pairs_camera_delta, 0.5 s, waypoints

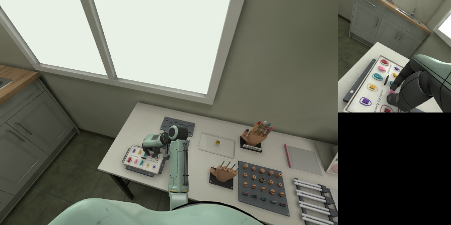R -99 232 848, -8 72 69, -92 -31 22, 1, tips 20 41 149, 22 70 150, 8 53 85, -14 49 75. Base. Head 41 49. Camera 847, 0 -66 -75

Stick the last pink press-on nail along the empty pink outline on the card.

position x=-2 y=+4 z=+7 rotation rx=+0.1 ry=-0.1 rz=+0.1 grip=-1 thumb thumb_x=+1 thumb_y=+4 thumb_z=+0 index index_x=+1 index_y=-4 index_z=-1 middle middle_x=+0 middle_y=+0 middle_z=+0 ring ring_x=+0 ring_y=+0 ring_z=+0 | base forward=+0 left=+0 turn_left=+0.0 | head pan=-0.1 tilt=+0.0
